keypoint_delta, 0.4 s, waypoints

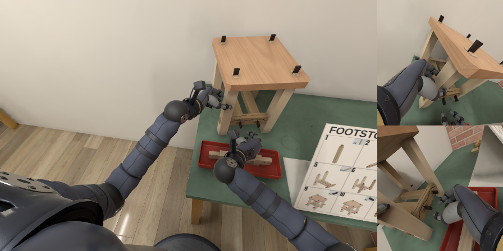R 209 548 398, -2 46 89, 100 -2 3, 10, tips 15 29 125, 15 65 125, 6 43 74, -10 40 66, -21 39 60. L 140 446 466, 91 42 6, 7 0 -100, 17, tips 14 -24 124, 14 -69 125, 7 -43 68, -10 -40 60, -21 -40 54. Base. Head 22 51. Camera 629, 0 78 62, 100 0 0

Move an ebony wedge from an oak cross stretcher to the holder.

R498510520507486506498487505t500500500i500500500m500500500r500500500l500500500 L499500500500501515502501485t503471490i505530489m500500496r500499497l500499498 B500500500
